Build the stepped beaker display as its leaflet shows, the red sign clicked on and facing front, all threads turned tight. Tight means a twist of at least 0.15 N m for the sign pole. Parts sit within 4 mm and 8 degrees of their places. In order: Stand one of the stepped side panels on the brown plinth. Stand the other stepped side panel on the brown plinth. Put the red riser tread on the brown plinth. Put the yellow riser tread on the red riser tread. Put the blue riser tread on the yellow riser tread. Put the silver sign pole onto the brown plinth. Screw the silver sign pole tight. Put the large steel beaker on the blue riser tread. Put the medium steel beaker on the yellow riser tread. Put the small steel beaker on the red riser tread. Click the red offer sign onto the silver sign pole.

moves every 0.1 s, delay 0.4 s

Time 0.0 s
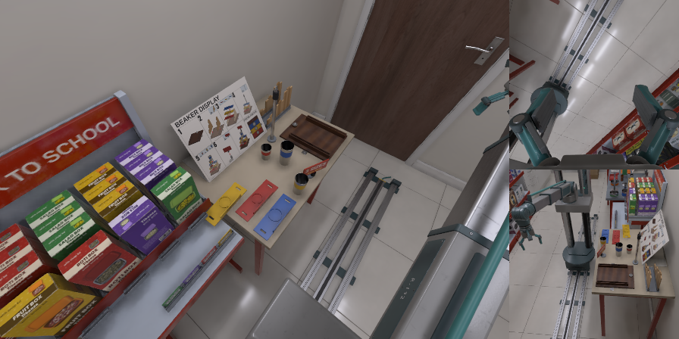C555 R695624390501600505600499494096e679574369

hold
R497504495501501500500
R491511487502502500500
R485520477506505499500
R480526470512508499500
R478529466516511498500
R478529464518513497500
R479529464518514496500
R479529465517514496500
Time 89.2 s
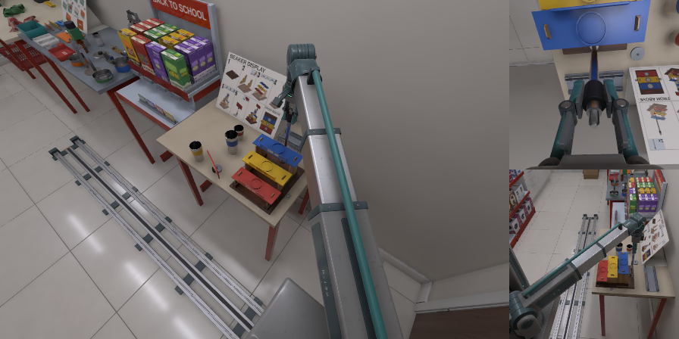C555 R536645410500600500431500573025e538594386

R501500500500568500500
R501500500500568500500
R501500500500567500500
R501500500500564500500
R500500500500545500500
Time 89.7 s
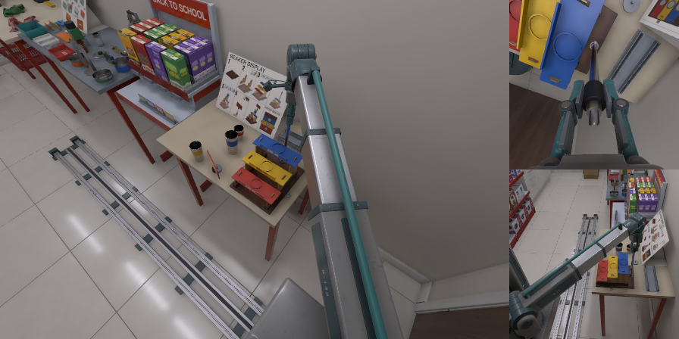C555 R536645410500600500527500596025e538594386

hold
R500500500500507500500
hold
hold
R501500500500491500513
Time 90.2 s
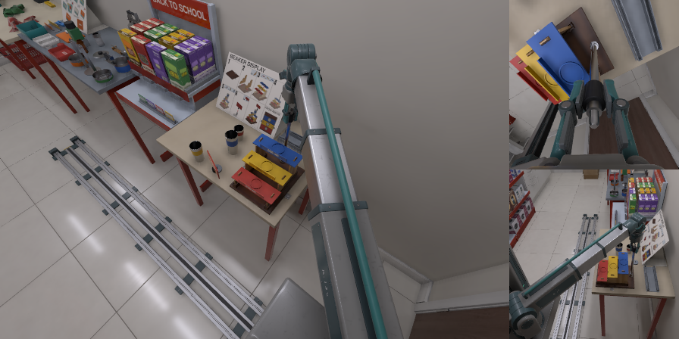C555 R536645411500600500594500534025e538594386

R501500500500480500500
R501500500500463500500
R500500500500449500500
R499500500500439500500
R499500500500436500500
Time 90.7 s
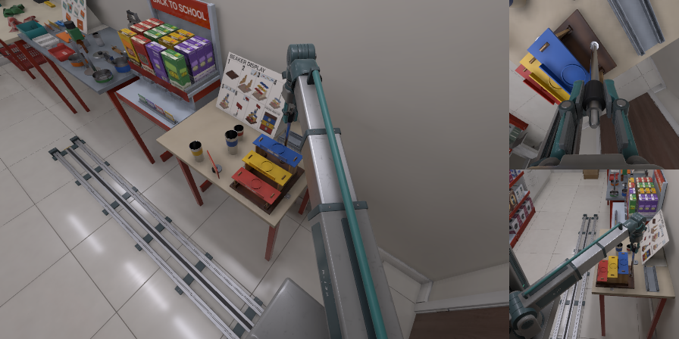C555 R536645411500600500595500530025e538594386

R500500500500435500500
R500500500500435500500
R500500500500435500500
R500500500500435500500
R500500500500435500500
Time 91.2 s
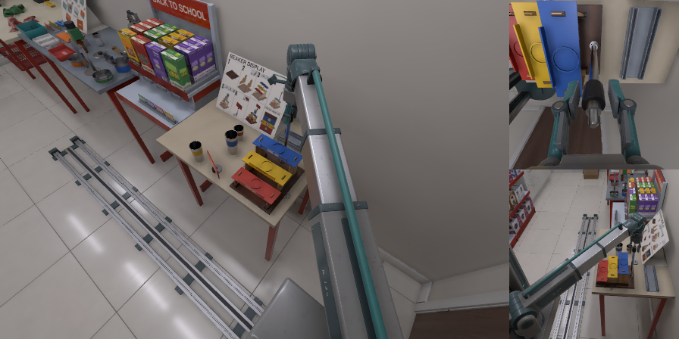C555 R536645411500600500550500587038e538594386

R500500500500434500500
R500500500500434500500
R500500500500435500500
R500500500500435500500
R500500500500435500500
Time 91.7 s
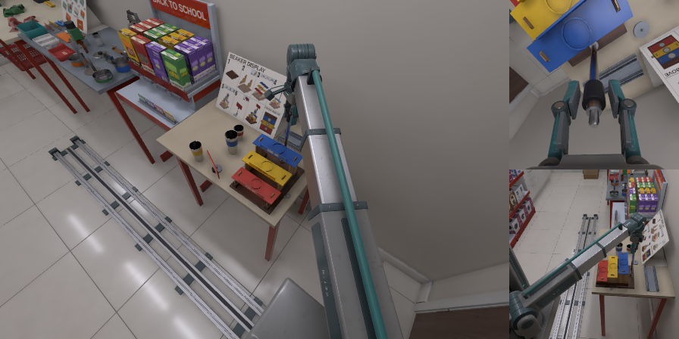C555 R536645411500600500455500589038e538594386

R500500500500435500500
R500500500500435500500
R500500500500435500500
R500500500500435500500
R500500500500435500500
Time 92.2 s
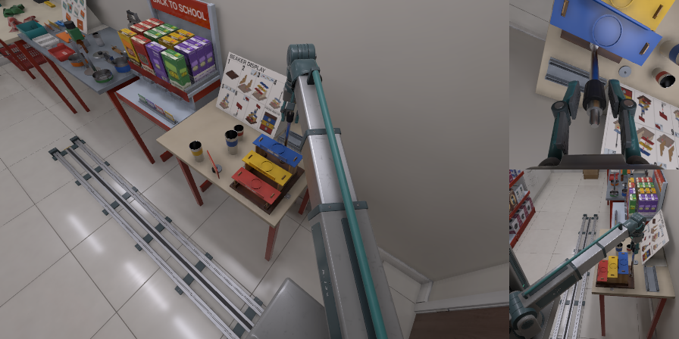C555 R536645411500600500401500511038e538594386

R500500500500435500500
R500500500500435500500
R500500500500435500500
R500500500500435500500
R500500500500435500500
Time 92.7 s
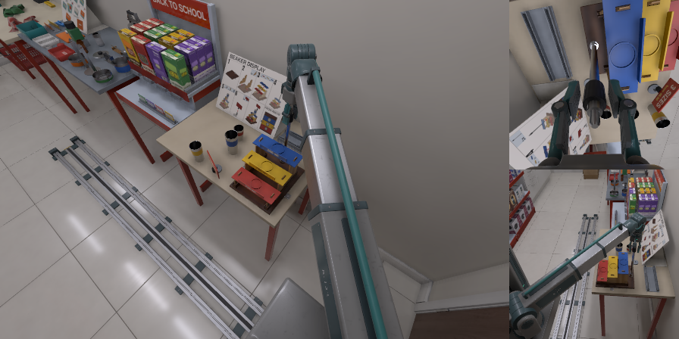C555 R536645411500600500436500423038e538594386

R500500500500435500500
R500500500500435500500
R500500500501435500500
R500500500501437500462
R500500500500448500500
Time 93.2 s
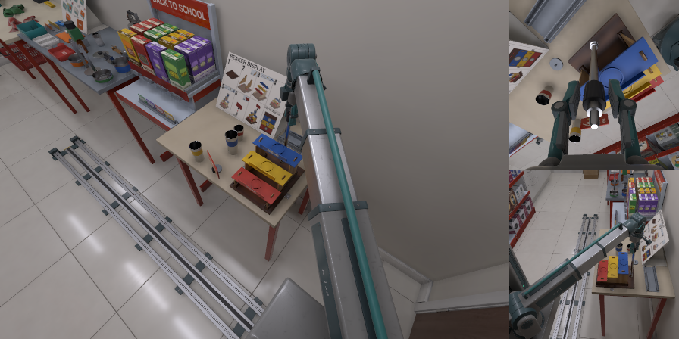C555 R536645411500600500530500404038e538594386

R500500500500466500500
R500500500500501500500
R500500500500535500500
R500500500500557500500
R500500500500565500500
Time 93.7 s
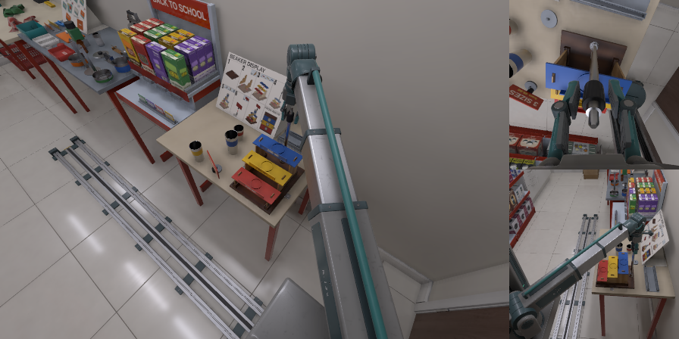C555 R536645411500600500595500468038e538594386

R500500500500567500500
R500500500500567500500
R500500500500567500500
R500500500500567500500
R500500500500567500500
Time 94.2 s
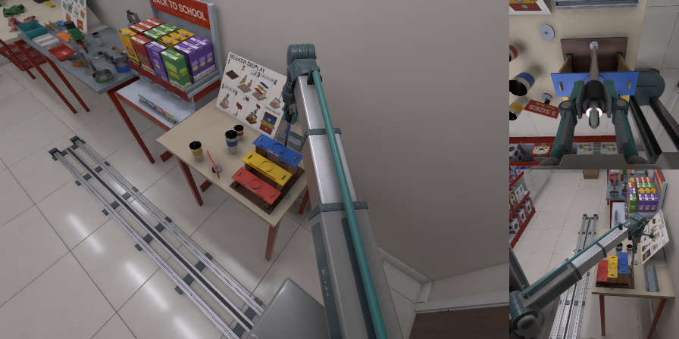C555 R536646411500600500573500431025e538594386

R500500500500567500500
R500500500500567500500
R500500500500567500500
R500500500500567500500
R500500500500568500500
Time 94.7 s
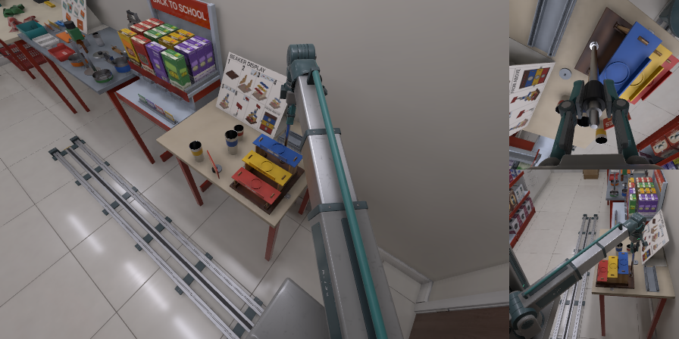C555 R536646410500600500480500402025e538594386

R501500500500568500500
R500500500500565500500
R500500500500546500500
R500500500500524500500
hold
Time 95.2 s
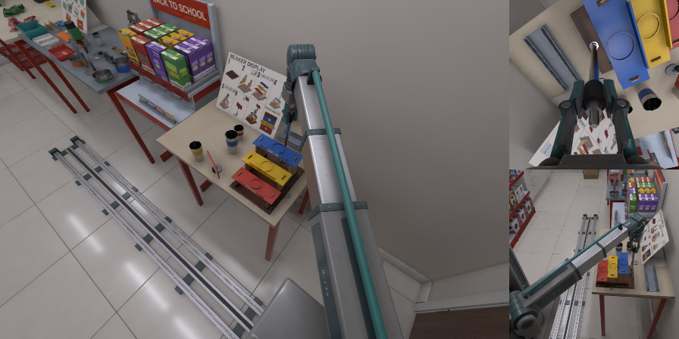C555 R536646410500600500406500465025e538594386

hold
hold
R501500500500501500521
hold
hold
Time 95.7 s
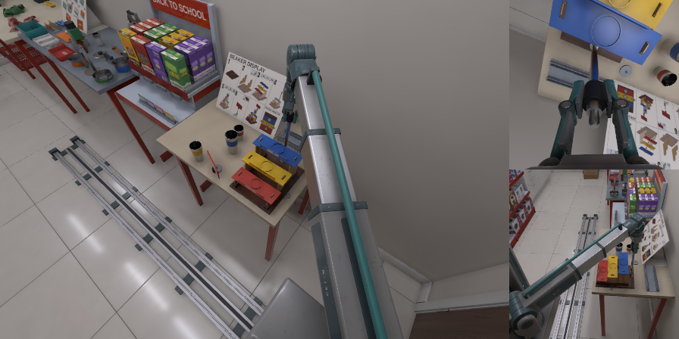C555 R536646410500600500403500524025e538594386

R500500500
hold
hold
R500500500500497500500
R500500500500478500500
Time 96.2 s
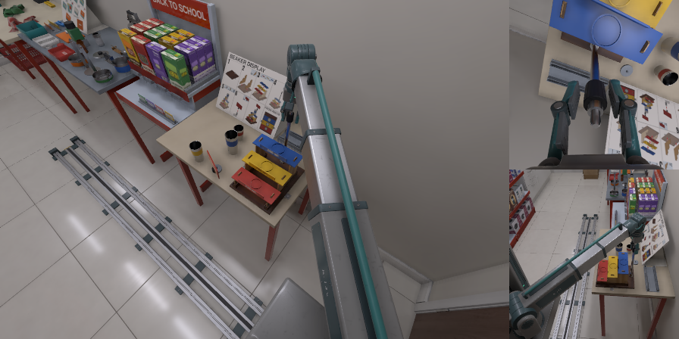C555 R537646410500600500403500525045e538594386

R500500500500457500500
R500500500500442500500
R500500500500437500500
R500500500500436500500
R500500500500435500500
R500500500500435500500
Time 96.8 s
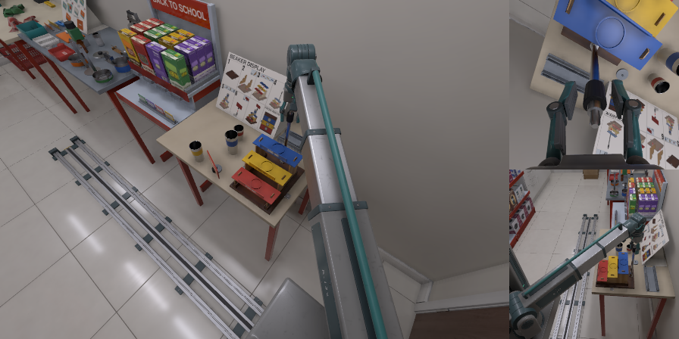C555 R536646410500600500400500503046e538594386

R500500500500435500500
R500500500500435500500
R500500500500435500500
R500500500500435500500
R500500500500439500500
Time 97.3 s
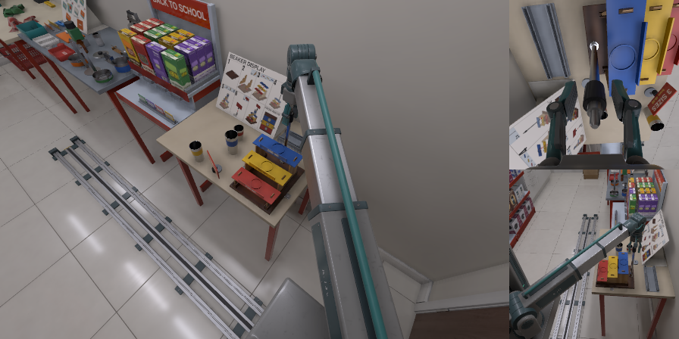C555 R536646410500600500441500419046e538594386

R500500500500457500500
hold
hold
hold
hold
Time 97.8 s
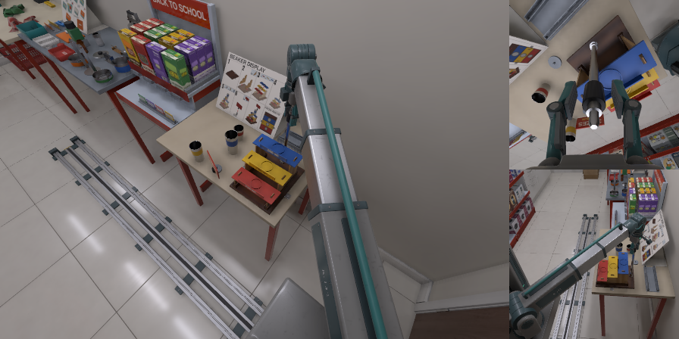C555 R536646410500600500534500406046e538594386

R500493500501500500500
R500486500502500500500
R500478500504500500500
R500475500504500501500
R500473501504500501500
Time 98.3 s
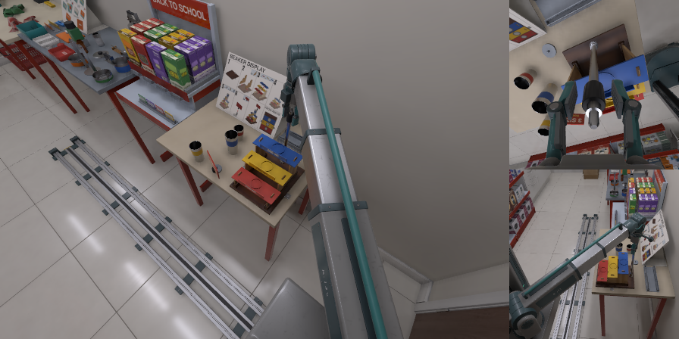C555 R536646410500600500552500414046e538594386

R499471499505500500500
R495468492507499499500
R488467483510499497500
R476479474513497494500
R466496471515496490500
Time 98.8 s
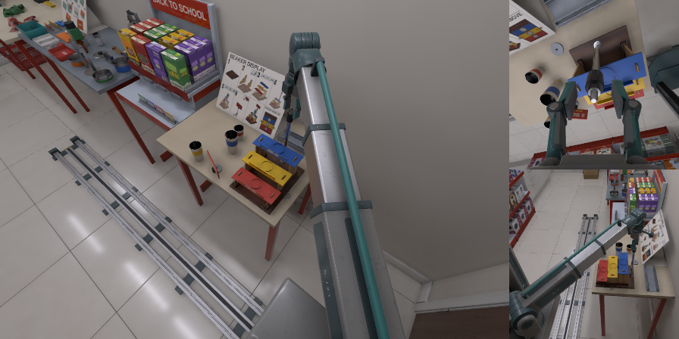C555 R536636411499600505552505414046e539586384

R457516475515494487500
R454528483514493485508
R453536493513492485500
R454540501512491485516
R456541508512490485500
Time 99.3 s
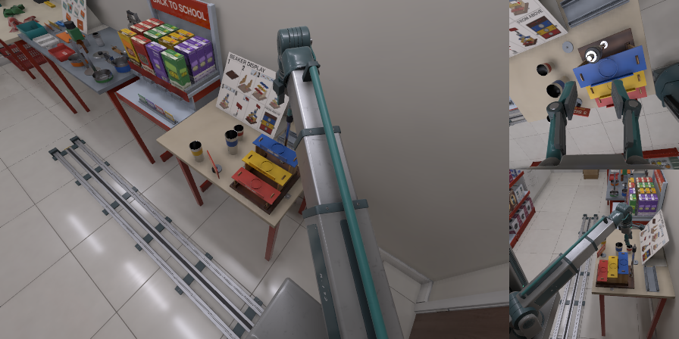C555 R528627402507597522556515418046e530579368

R457542513512490485519
R458543517512490485500
R459543520512489485509
R461542523512488486500
R462541525511487486506
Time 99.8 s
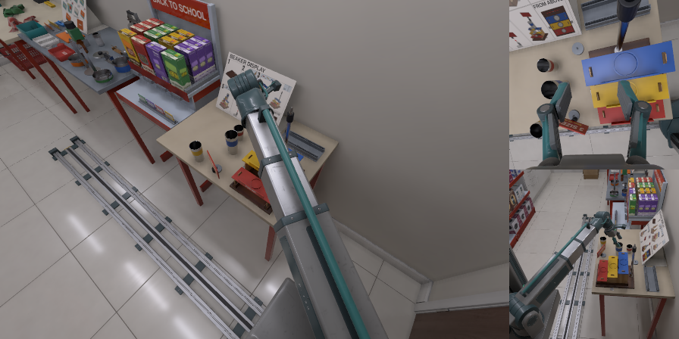C555 R508643401524587543569515429065e505597354

R463541527511487486500
R464541528511487487500
R466539529510488488500
R468536528508489490500
R474530525504492493500
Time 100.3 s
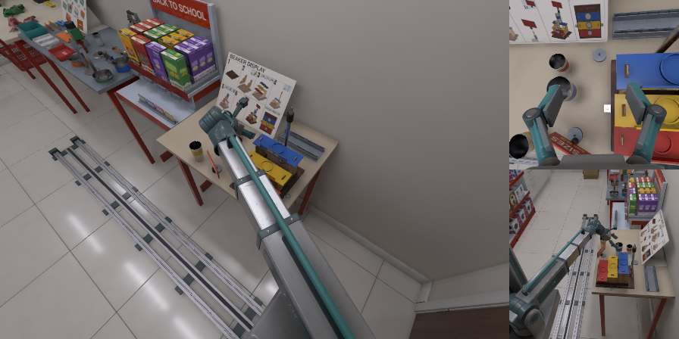C555 R490662410533571562583509445081e484620353

R481523519
R490513511500498499500
hold
hold
R500500500
